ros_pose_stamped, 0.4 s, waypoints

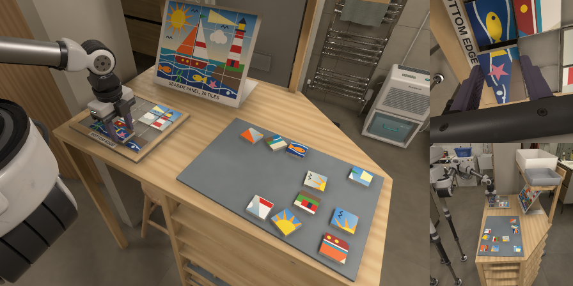R 580 248 41, 0 0 -100, 100 -4 0, 47. Base. Camera 222 -266 539, 62 36 -69, 50 -87 -1
pose: {position: {x: 0.5796, y: 0.2483, z: 0.0412}, orientation: {x: 0.721, y: 0.693, z: 0.001, w: 0.001}}
gripper: {position: 0.0473}
base: {forward: 0.0000, left: 0.0000, turn_left: 0.000}

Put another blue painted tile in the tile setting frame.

pose: {position: {x: 0.5813, y: 0.2493, z: 0.0312}, orientation: {x: 0.722, y: 0.692, z: 0.001, w: 0.001}}
gripper: {position: 0.0425}
base: {forward: -0.0003, left: 0.0000, turn_left: 0.000}
